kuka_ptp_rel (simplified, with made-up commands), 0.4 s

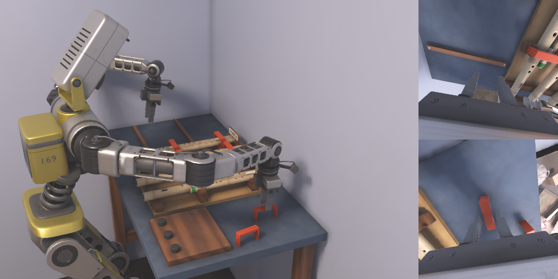R joints 88 43 -95 62 -88 83 30, 557 -342 62, 0 0 -100, -21 -98 0, 32. L joints 113 61 -113 103 -74 94 34, 398 307 147, -17 2 -98, -10 -100 0, 40. Torso joints 362. Base. Camera -226 -1457 988, 41 79 -45, 89 -46 0

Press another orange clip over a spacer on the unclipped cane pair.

R: PTP_REL {A1 -0.78, A2 -0.17, A3 -0.13, A4 -0.33, A5 -0.15, A6 -0.84, A7 -0.13}
